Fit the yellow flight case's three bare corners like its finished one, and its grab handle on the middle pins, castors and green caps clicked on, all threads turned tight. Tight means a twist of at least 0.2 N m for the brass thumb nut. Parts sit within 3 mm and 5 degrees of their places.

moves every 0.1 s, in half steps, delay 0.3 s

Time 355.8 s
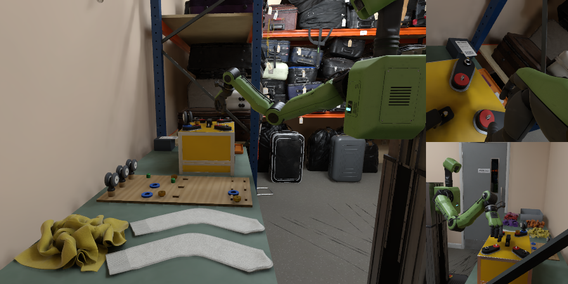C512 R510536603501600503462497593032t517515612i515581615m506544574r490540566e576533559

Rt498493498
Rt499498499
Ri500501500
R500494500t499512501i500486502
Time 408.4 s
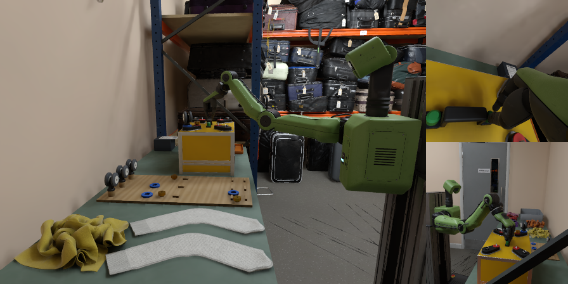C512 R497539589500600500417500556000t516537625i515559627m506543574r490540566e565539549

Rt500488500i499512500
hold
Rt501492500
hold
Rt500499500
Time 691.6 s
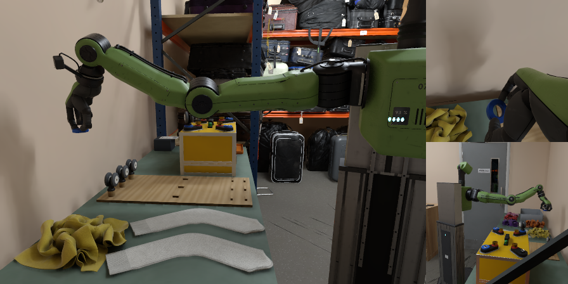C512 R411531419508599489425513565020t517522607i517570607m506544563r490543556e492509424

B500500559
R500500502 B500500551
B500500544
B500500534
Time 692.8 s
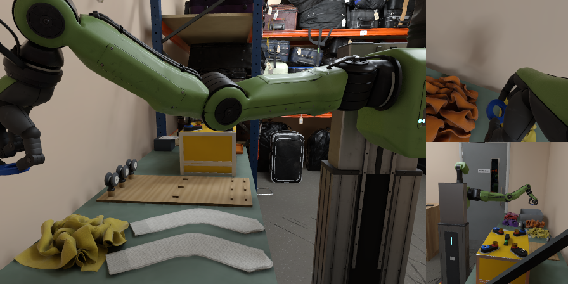C512 R427532342512599493406513533020t517522607i517570607m506544563r490543556e501508378

B450500500
B460500500
B474500500
hold
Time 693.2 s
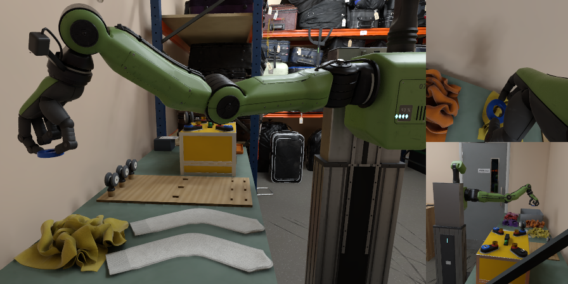C512 R429531364512599492406514533020t517522607i517570607m506544563r490543556e503508399

B499500495
B502500488
B501500478
R499498508 B500500470
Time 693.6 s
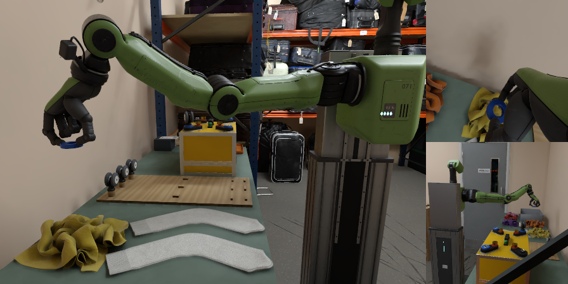C512 R430531377512599492406514532020t517522607i517570607m506544563r490543556e504508411

R499498508 B499500462
B500500455
R500500500t500507497i500494499m500501500 B500500448
B500500442
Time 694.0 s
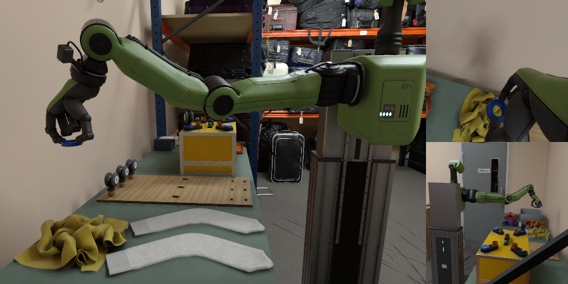C512 R425531387511599492408513538020t517522607i517570607m506544563r490543556e501508418

R499498504 B500500437
B500500431
B500500427
B500500424
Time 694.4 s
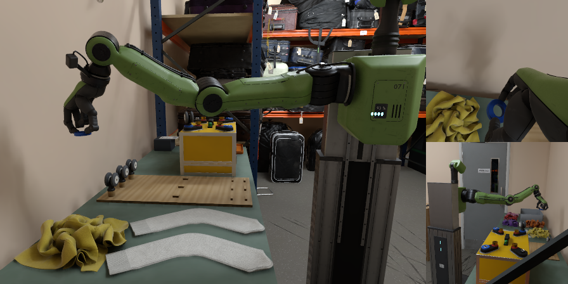C512 R416531419510599490415514552020t517523607i517570608m506545563r490543556e496508438

B500500421
B500500419
R502498502 B500500418
B500500417
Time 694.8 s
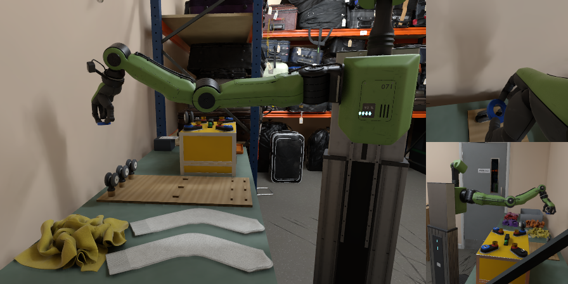C512 R413531466508599488429514569020t517523606i517570608m506545563r490543556e495508466

B500500417
B500500420
B500500423
B500500426
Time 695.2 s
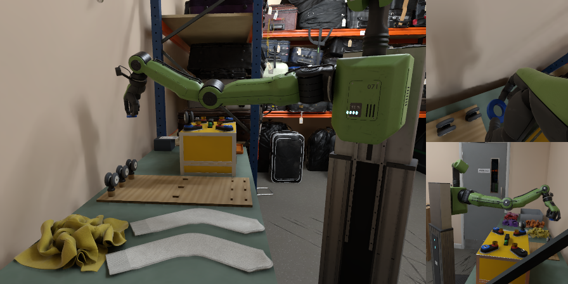C512 R421531518505599487448514584020t517523606i517570608m506545563r490543556e501508498

B500500429
R500500498 B500500435
B500500441
B500500447
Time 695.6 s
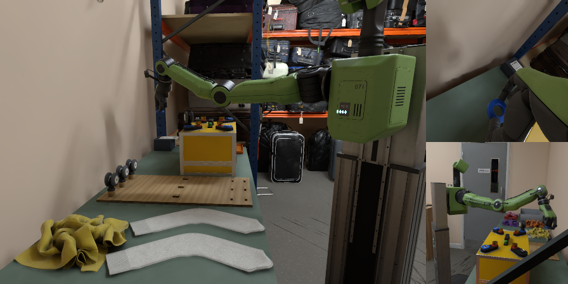C512 R441531565501599486469514594020t517523606i517570608m506545563r490543556e514508527

B500500453
R501498496 B500500460
R499498496 B500500468
B500500477
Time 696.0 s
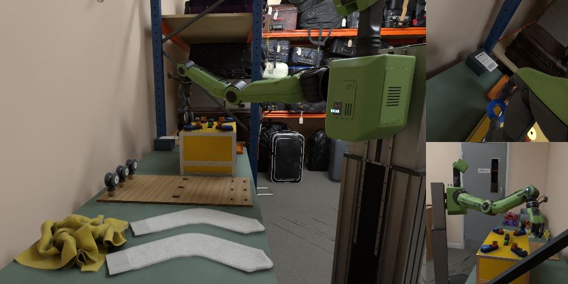C512 R464531597499599486487514598020t517523606i517570608m506545563r490543556e528508546

B500500486
R497500495 B500500494
hold
hold
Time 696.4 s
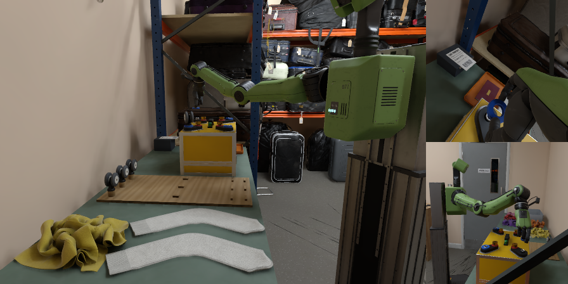C512 R478531612497599486497514599020t517523606i517570608m506545563r490543556e537508555

hold
R502500500
hold
hold
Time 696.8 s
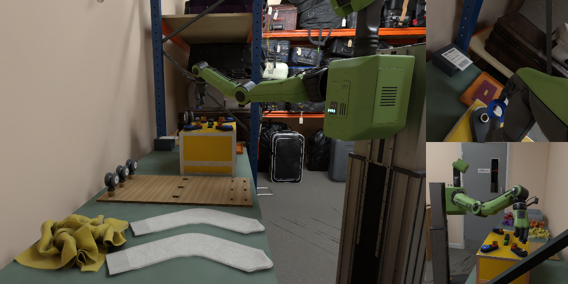C512 R479531613497599486498513599020t517523606i517570608m506545563r490543556e538508556

R498506498
R499514496500500498500
R497518493498502498500
R497516495498502498500t500506498i501493497
R498508498
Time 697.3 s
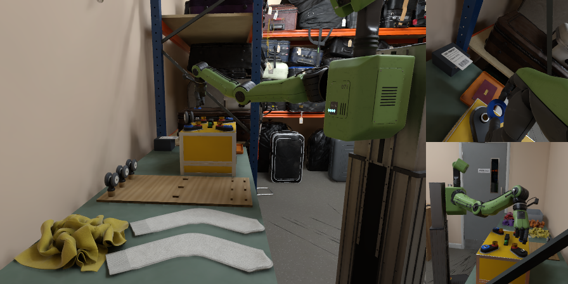C512 R479533613498599486498514599020t517523606i517570608m506545563r490543556e538509556

R500502498
hold
hold
hold
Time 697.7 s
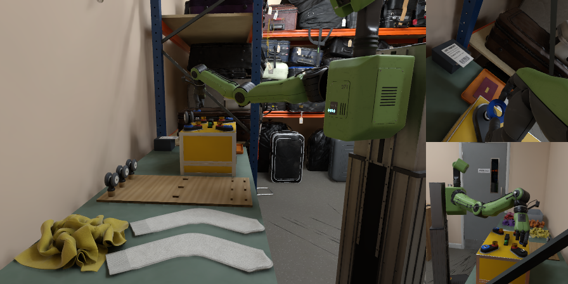C512 R479535612499599486499514599020t517523607i517570608m506545563r490543556e538509555

R500504500500502500500
R500510500500504500500
R500520500500508500500
R502528502502512500500
R502532502502512500500
R502528500500510500500
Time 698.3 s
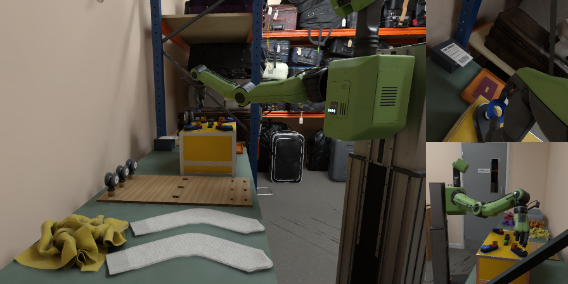C512 R479536612498599486501514599020t517523607i517570608m506545563r490543556e538510555

R502522498500510500500
R500518498500508500500
R500512500
R500508500500502500500
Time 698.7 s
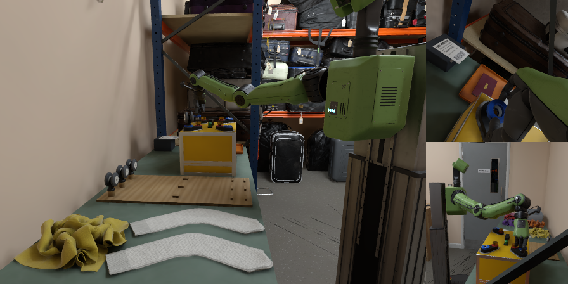C512 R479542613498599486509514599020t517523607i517570608m506545563r490543556e538512555

hold
hold
hold
hold
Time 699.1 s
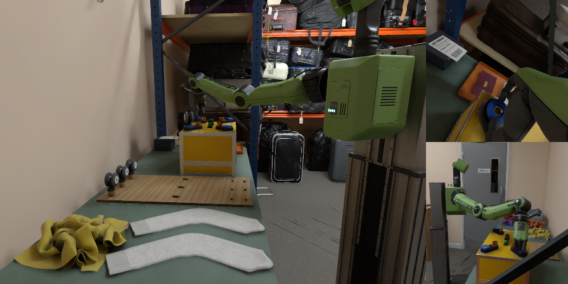C512 R479545613497599486513514598020t517523607i517570608m506545563r490543556e537513554

hold
Rt500503499i500497499
Rt500501500i500499500
Rt500498500i500502500
Rt500497500i500503500
Rt499496500i500504500
Rt499495500i499507500m500499503r500499502
Ri499507500m500499506r500499505
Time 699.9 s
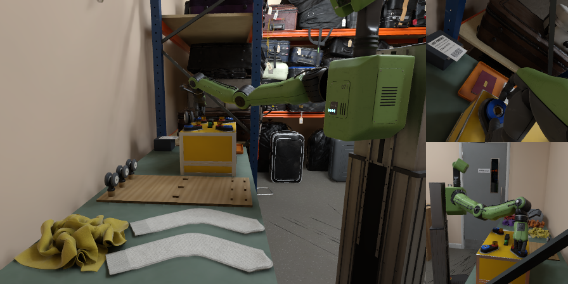C512 R479545613497599486513514598022t516521607i517571608m506545563r490543556e537513554

Rt500498500m500500506r500498506
Ri500501500m500500506r500498506
Ri500499500m500499505r500499505
R500496498m500499504
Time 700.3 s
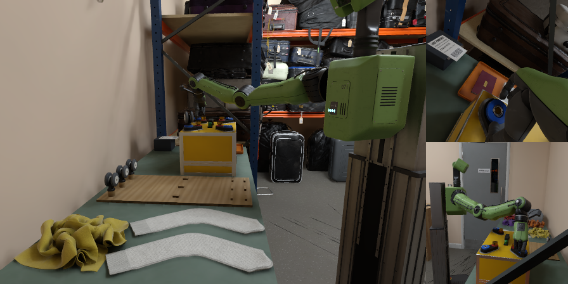C512 R479546613497599486513514598029t516517607i516578608m506544566r490542558e537513554

R500492500500498500500
R500480500500492500500r500500501
R500464500500486500500
R500460500500486500500
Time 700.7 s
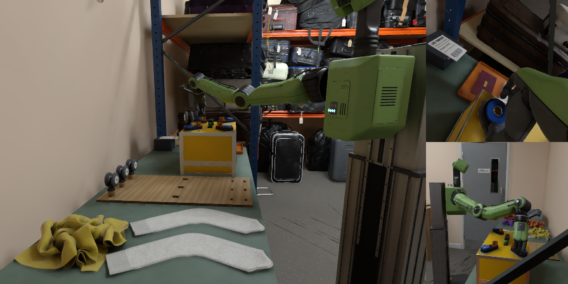C512 R479545613497599486513514598030t516516607i516578608m506543573r490540565e537513554

R502468500500488500500
R500480500500492500500
hold
hold
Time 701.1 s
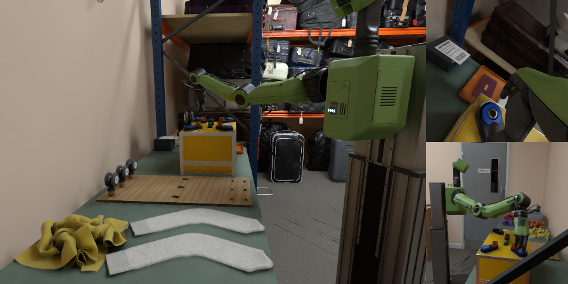C512 R479539613498599486505514599030t516516607i516578608m506543574r490540566e538511555

R500500498
hold
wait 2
Rt500500501i500501502m500500501
Rt502496508i500507510m499501512
